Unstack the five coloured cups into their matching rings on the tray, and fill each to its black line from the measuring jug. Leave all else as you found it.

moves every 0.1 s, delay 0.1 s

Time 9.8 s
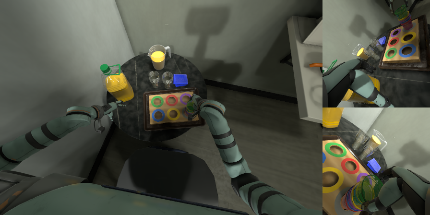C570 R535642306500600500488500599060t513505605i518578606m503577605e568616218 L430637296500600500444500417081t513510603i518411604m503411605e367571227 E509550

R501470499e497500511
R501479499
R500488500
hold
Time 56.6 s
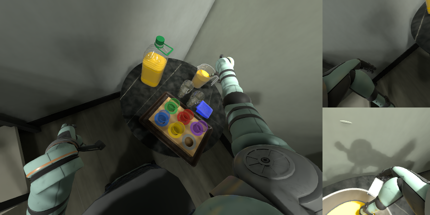C562 R635633384495590543595517476070t513498605i518580606m503580605e596576299 L452620267500600500564500423081t513510603i518411604m503411605e447618191 E471539

Ri500496500m500495500
Ri500496500m500495500
Ri500496500m500495500
Ri500496500m500495500
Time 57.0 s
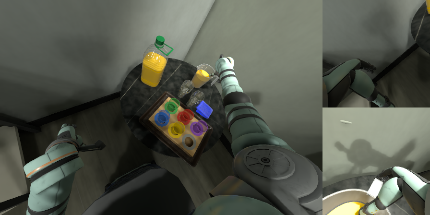C562 R635633384495590543595517476067t513495604i518575606m503574605e596576299 L452620267500600500564500423081t513510603i518411604m503411605e447618191 E471539

Rt500501500i500496500m500495500
Ri500496500m500495500
Ri500496500m500495500
Rt500501500i500496500m500495500
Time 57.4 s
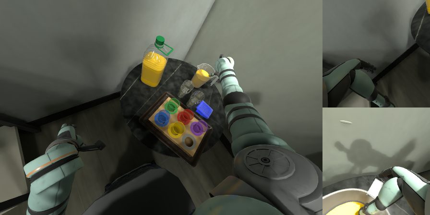C562 R635633384495590543595517475062t513495604i518571606m503568605e596576299 L452620267500600500564500423081t513510603i518411604m503411605e447618191 E471539

Ri500496500m500495500
Ri500495500m500495500
Ri500495500m500499500
Ri500495500
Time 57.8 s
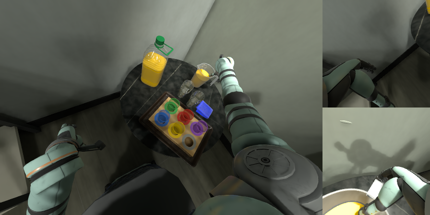C562 R635633384495590543595517475058t513494604i518566606m503564606e596576299 L452620267500600500564500423081t513510603i518411604m503411605e447618191 E471539

Ri500494500
Rt500503501i500499500m500499500
Rt500515502i500492499m500495499
Rt501528501i499486496m500491498
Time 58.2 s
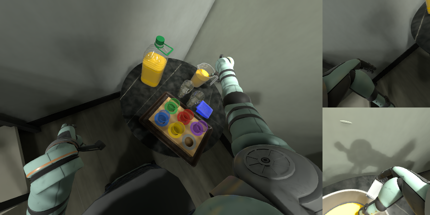C562 R635633384495590543595517475057t513494604i518563606m503564606e596576299 L452620267500600500564500423081t513510603i518411604m503411605e447618191 E471539

Rt501536498i499479493m501489496
Rt501529498i499478493m501488496
Rt502527496i499476492m501485495
hold
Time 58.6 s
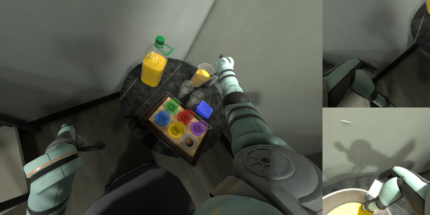C562 R635633384495590543595517475045t513505605i518562605m504563605e596576299 L452620267500600500564500423081t513510603i518411604m503411605e447618191 E471539

hold
hold
hold
R499493497501500502500
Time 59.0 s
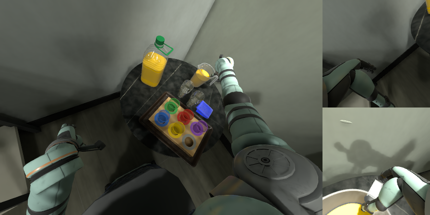C562 R635633384495590543595517475045t512503605i517560605m504561605e596576299 L452620267500600500564500423081t513510603i518411604m503411605e447618191 E471539

R499490496501500504500
R499487497502500505500
R498485497502500506500
R498485496502500506500t510528498i500479493
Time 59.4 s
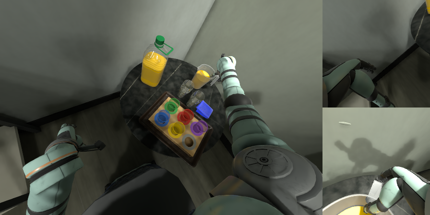C562 R635631383492589544595520475045t506504604i517560605m504563605e598576297 L452619267500600500563500423081t513510603i518411604m503411605e447618191 E471539

R499487496501500505500
R499488497501500504500t512528498
hold
hold
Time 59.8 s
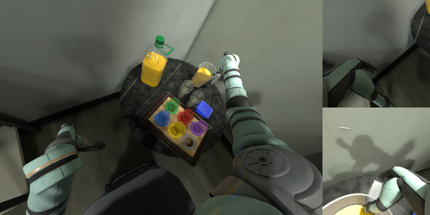C562 R635628383490589545594523476045t509504604i518560605m504563605e600577295 L452619267500600500564500423081t513510603i518411604m503411605e447618191 E471539

Rt511528497m499485496
hold
hold
R498494497
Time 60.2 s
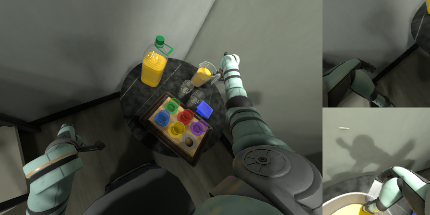C562 R635628383490589545594523476045t510504605i517561605m503563605e600577295 L452619267500600500564500423081t513510603i518411604m503411605e447618191 E471539

R498493496
hold
R499494497
Rt510528497m501486496
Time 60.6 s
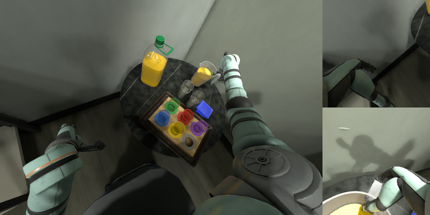C562 R634627383490589545594523476045t511504605i517561605m503563606e600577295 L452619267500600500564500423081t513510603i518411604m503411605e447618191 E471539

R499494498501500504500
R498494497501501504500
R496494494501503504500
R493494491501506503500
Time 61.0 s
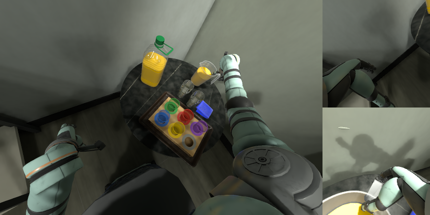C562 R634627382489589545593525474046t513504605i517561605m503563606e600577295 L452619267500600500564500423081t513510603i518411604m503411605e447618191 E471539

R490493489501508503500
R488494487501510503500e498508496
R487494485501512503500e496508497
R486494485501512503500e493510498
